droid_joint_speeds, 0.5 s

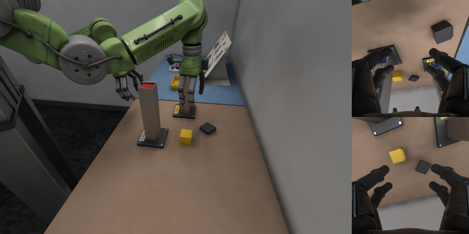R joints 3 -22 59 73 125 139 91, 455 -224 191, 4 -4 -100, 84 55 1, 73, tips 18 -45 147, 18 45 147, -18 45 147, -18 -45 147. L joints -41 -26 13 123 144 111 41, 311 -3 145, 24 -21 -95, 80 59 8, 64, tips 18 40 147, 18 -40 147, -18 -40 146, -18 40 147. Torso joints 832. Base. Camera 127 -647 492, 42 68 -60, 85 -52 -1

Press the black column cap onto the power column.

[0.10, 0.90, -0.92, -0.54, 0.54, -0.77, 1.08, 0.42, 0.000, 0.000, 0.000, 0.000, 0.000, 0.000, 0.000, 0.000, 0.000, 0.000, 0.000, 0.000, 0.00, 0.00, 0.00, 0.00, 0.00, 0.00, 0.00, 0.49, 0.000, 0.000, 0.000, 0.000, 0.000, 0.000, 0.000, 0.000, 0.000, 0.000, 0.000, 0.000, 0.000, 0.000, 0.000, 0.000]
